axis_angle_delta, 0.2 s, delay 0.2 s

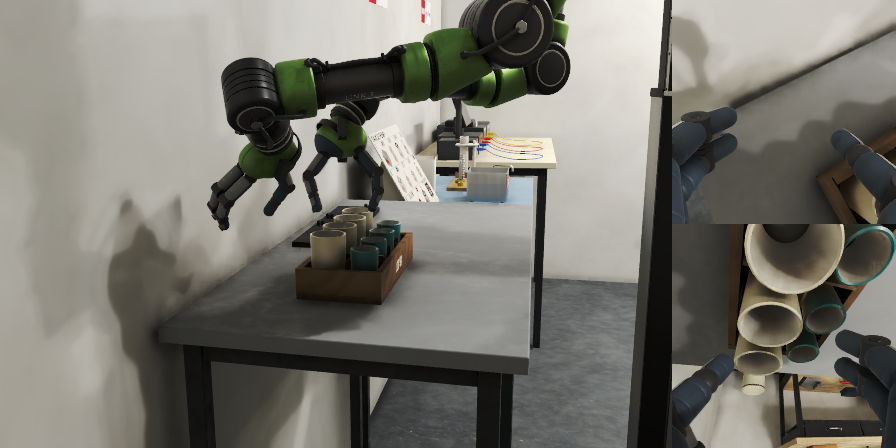R 504 66 138, -7 46 -88, -99 -13 1, 78, tips 0 -48 146, 12 47 147, -12 47 147. L 651 180 146, 41 -43 -80, -72 -70 0, 72, tips 0 45 146, 12 -44 146, -12 -44 147. Base. Camera 452 1235 355, 6 -98 -21, -100 -5 -2

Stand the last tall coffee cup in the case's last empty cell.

right position: -10.7 1.2 4.0; rotation: 0.05 0.29 0.96 1.1; gripper: 7.9; thumb: 0.0 0.0 0.0; index: 0.0 0.1 0.0; middle: 0.0 0.0 0.0
left position: -0.1 0.0 0.0; gripper: 7.2; thumb: 0.0 0.0 0.0; index: 0.0 0.0 0.0
base: 0.0 0.0 0.0
